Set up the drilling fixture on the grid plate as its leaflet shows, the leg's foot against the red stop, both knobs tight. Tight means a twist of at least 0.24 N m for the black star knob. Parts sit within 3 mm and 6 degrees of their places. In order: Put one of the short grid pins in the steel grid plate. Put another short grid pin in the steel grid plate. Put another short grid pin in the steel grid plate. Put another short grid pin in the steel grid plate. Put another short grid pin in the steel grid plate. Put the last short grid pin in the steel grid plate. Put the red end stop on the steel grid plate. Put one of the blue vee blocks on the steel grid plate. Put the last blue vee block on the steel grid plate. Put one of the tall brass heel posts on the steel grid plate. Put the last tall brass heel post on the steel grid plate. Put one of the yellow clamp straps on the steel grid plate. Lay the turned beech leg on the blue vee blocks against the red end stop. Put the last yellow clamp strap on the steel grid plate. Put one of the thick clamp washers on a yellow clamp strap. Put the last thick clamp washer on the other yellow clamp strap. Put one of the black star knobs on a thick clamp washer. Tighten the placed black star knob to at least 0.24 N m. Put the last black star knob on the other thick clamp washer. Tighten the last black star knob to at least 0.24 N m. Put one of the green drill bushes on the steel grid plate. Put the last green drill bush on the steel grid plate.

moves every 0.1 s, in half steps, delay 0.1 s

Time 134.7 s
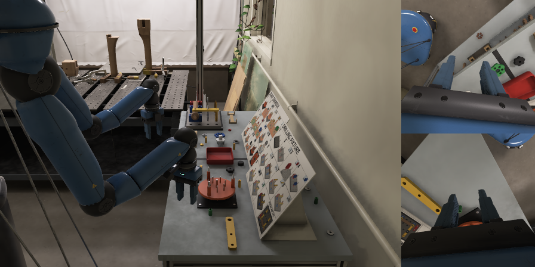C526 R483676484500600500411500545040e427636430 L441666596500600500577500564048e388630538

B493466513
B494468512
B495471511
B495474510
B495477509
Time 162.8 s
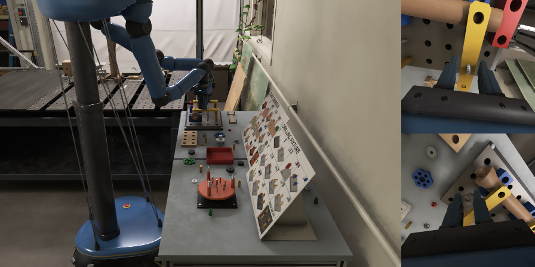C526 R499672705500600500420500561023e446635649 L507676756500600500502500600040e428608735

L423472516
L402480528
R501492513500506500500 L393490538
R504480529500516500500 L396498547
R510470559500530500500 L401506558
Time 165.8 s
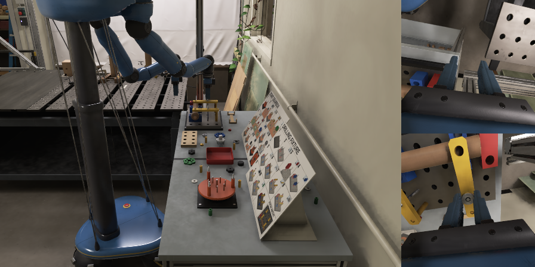C526 R508672755500600500501500600023e464608688 L456676788500600500502500600040e393630740

R500508500 L500488500
R500516500 L500476500
R500518500 L500472500
R500518500502500502511 L498476500
R500510498 L500484500
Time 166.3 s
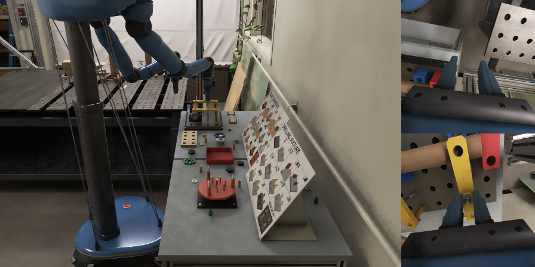C526 R508676755499600500501500600023e465608689 L456671788500600500502500600040e393630740

R500502500500500500500
hold
hold
hold
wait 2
R500498498
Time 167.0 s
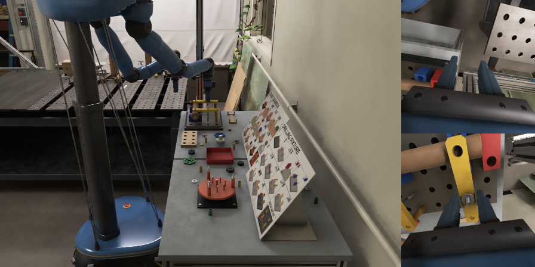C526 R508677756499600500501500600034e465607689 L456670788500600500502500600040e394630741

R500488498
R503474497
R517448489500496500500
R536426477500492500500
R557420463500486500500
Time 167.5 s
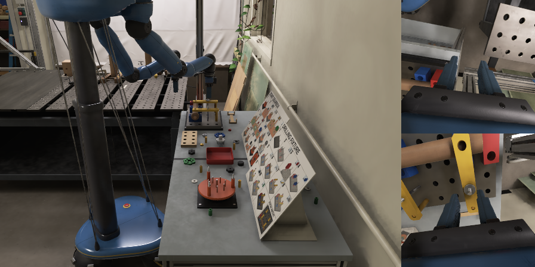C526 R512666753500600500498500600034e467608687 L456670788500600500502500600040e394630741

R572422450500482500500
R582424444500482500500
R584428445500480500500
R584432445498478500500
R586436443498478500500 L498500500
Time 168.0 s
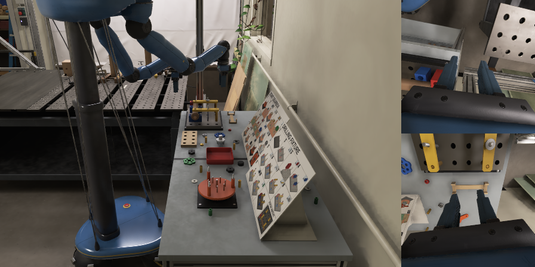C526 R534645738500600500479500598034e479603683 L456670788500600500502500600040e394630741

R587440441500480500500
R584446443500480500500
R567458453500484500500
R546472467498488500500
R522488484
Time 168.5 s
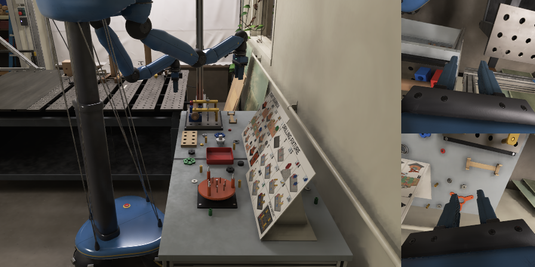C526 R554632725499600500463500593034e492592678 L456671788500600500502500600040e393630740

hold
R500498502
hold
hold
B498499500
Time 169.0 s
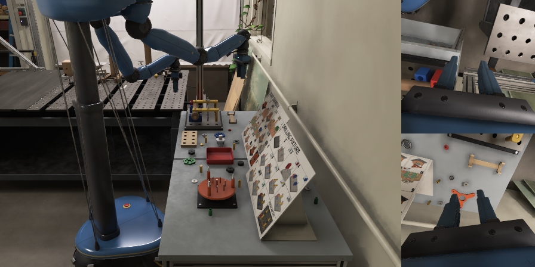C526 R555632725500600500462500593034e493591679 L455671788500600500502500600040e393630740

B496497502
B493494503
B490492504
B487490505
B484488506
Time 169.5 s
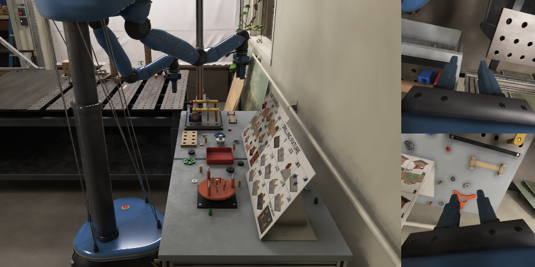C526 R553632721500600499461500592034e491591674 L452671783500600500500500600040e391630735

B481486507
B479484508
B477482509
B474480511
B471478512
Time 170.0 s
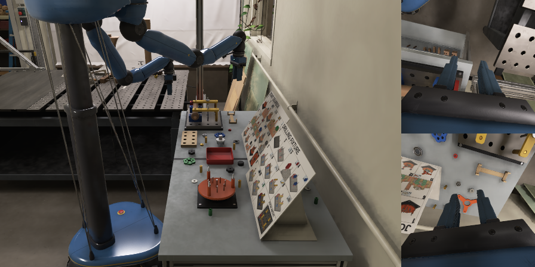C526 R547632712500600499458500591034e487591663 L444671771500600500497500600040e385630720

B469476512
B467474512
B465473514
B462471515
B461470515
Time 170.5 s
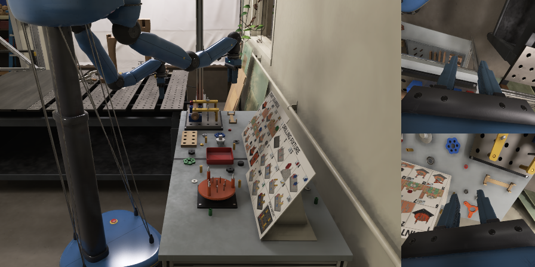C526 R538632697500600499454500589034e480591645 L433671750500600500492500600040e376630697

B459468516
B458467517
L500498498 B456466517
B455465518
B454464518
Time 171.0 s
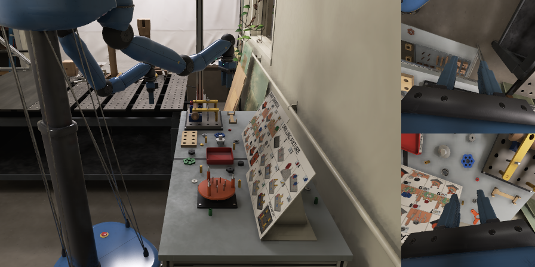C526 R528632678500600499448500585034e474591622 L420671724500600500485500599040e366630667

B453463518
B452463519
R500500498 B452462520
B452462519
B451462519
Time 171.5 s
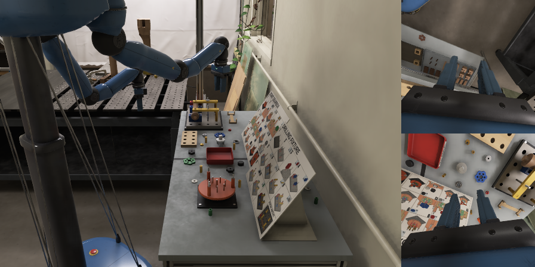C526 R519632656500600500442500581034e469591596 L407670694500600500478500598040e358630633

B450462519
B451461519
B452462519
B452462520
B452463519
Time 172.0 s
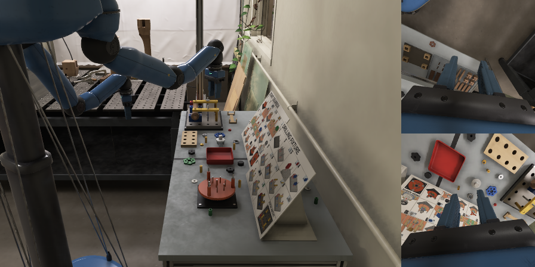C526 R511632632500600500436500577034e466591569 L396670661500600500471500596040e352630597

B453463518
B454464518
B455465518
B456466517
B457467517
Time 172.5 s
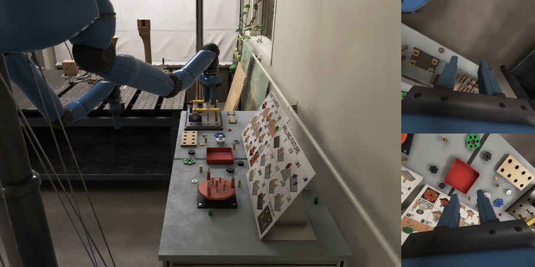C526 R505632610500600500430500572034e464591544 L389670631500600500464500593040e349630564

B459468517
B461470516
B462471515
B464472513
B467474513
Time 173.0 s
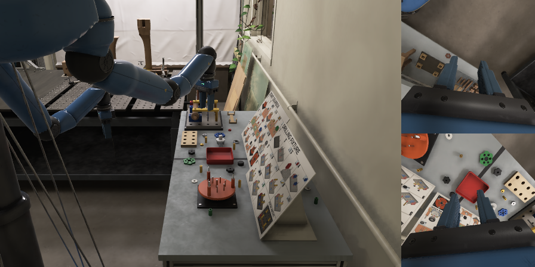C526 R501632590500600500426500568034e465591522 L384670605500600500458500591040e348630535

R500500500 B469476512
B471478511
B473480511
B476482510
B479483508
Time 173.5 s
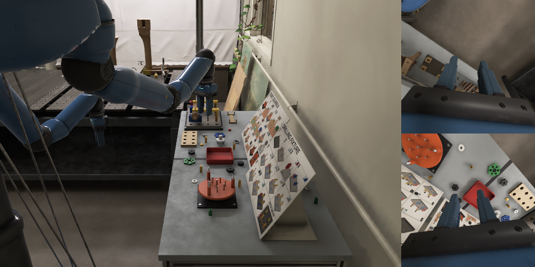C526 R499632578500600500424500564034e465591509 L382670587500600500455500589040e349630518

B481485507
B484488506
B487490505
B490492504
B492494503
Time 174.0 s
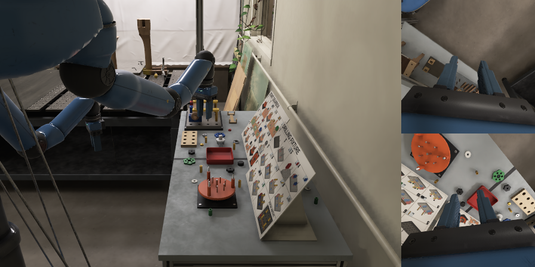C526 R499632569500600500422500562034e467591498 L381670575500600500453500588040e350630504

B495497502
hold
B498496501
B496491503
B493484506
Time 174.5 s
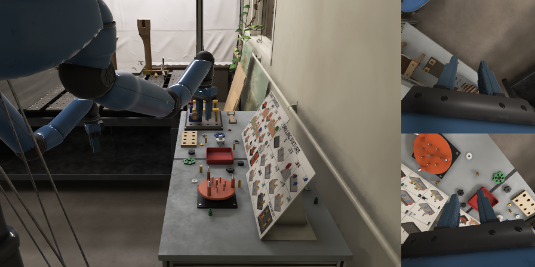C526 R498632568500600499421501562034e468591496 L381671573500600500452500588040e351630501

R506498493502500500500 B490478507
B487472508
R504498493 B484468510
B482463512
B481459514
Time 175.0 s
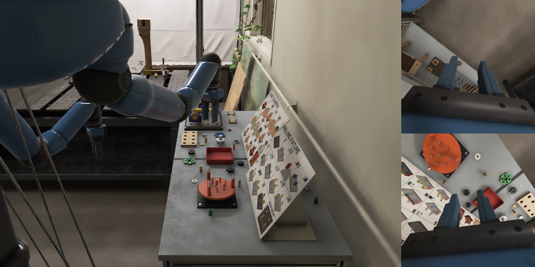C526 R505632559500600500420500559034e475591489 L387670561500600500449500586040e358630491

B480456515
B478454515
B478453515
B478452515
B478453515
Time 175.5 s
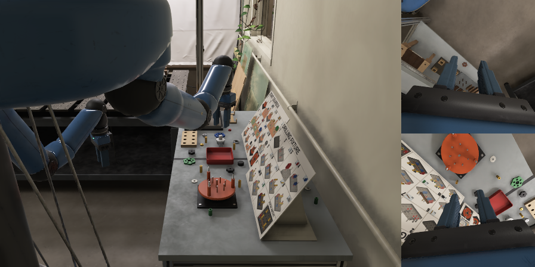C526 R517632544500600500416500554034e493591471 L400670539500600500444500583040e376630465

B478454515
B479456514
B481459514
B483464512
B485468510
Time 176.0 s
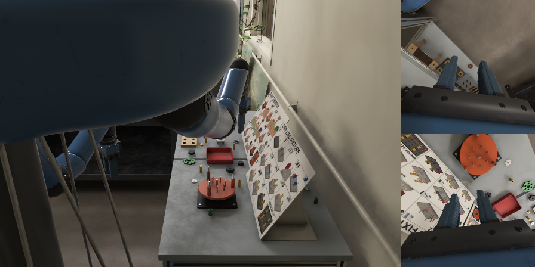C526 R529632532500600500413500549034e508591458 L412670521500600500439500579040e392630445

B487473509
B490479507
B493485505
B496491503
B498495502
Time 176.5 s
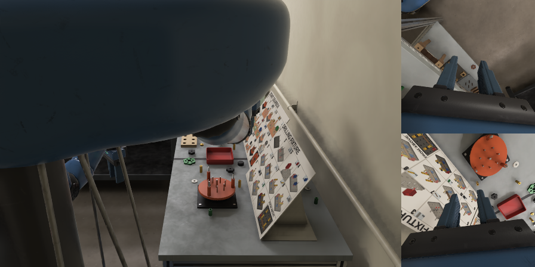C526 R534632527500600500412500547034e515591452 L417670513500600500437500578040e399630437

B501493502
B503484505
B505472508
B507462511
B509454513
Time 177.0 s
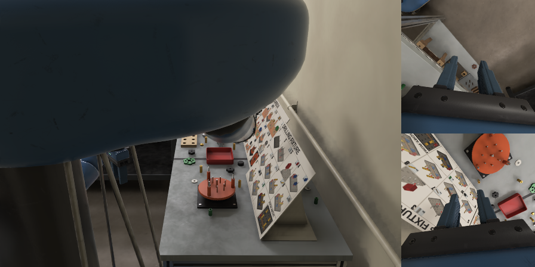C526 R540631530501600500411500545034e525591454 L424671512501600500435501576040e409630435

B510447515
B511442517
B512439519
B513438519
B513437519
